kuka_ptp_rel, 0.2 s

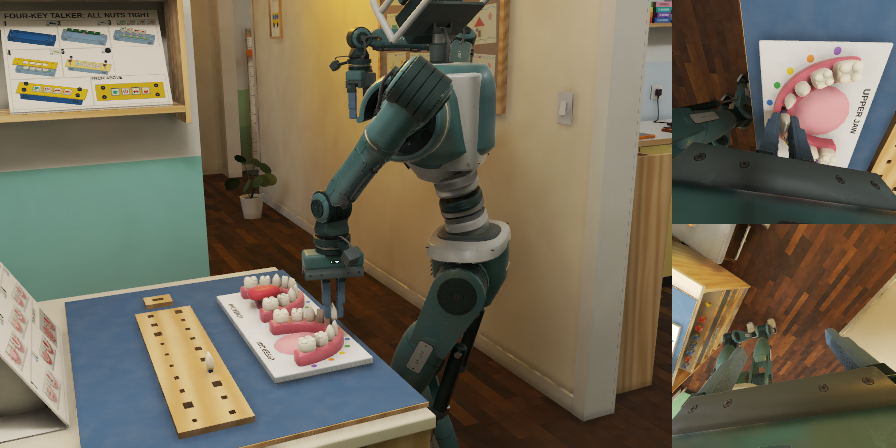R joints -5 116 23 119 -60 92 -144, 335 -345 1165, 0 0 -100, 0 -100 0, 110. L joints 52 118 -106 139 -121 45 -28, 131 418 867, 1 0 -100, 85 52 0, 13. Torso joints 441. Base. Camera -327 1579 1371, 35 -90 -26, -93 -36 -2

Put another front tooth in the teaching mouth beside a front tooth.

L: PTP_REL {A1 1.81, A2 -1.38, A3 -2.48, A4 -1.11, A5 -1.46, A6 0.00, A7 0.77}
L: GRIP(8.7)
